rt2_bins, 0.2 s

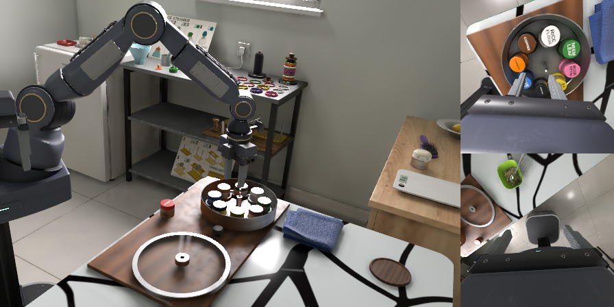R 444 44 328, 0 0 -100, 0 -100 0, 110. L 299 643 106, 0 0 -100, 99 15 0, 47. Base. Camera 1133 45 655, -75 52 -42, 53 84 9

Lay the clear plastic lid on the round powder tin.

0 128 128 128 128 128 128 0 153 91 128 128 128 168 146 128 128 128
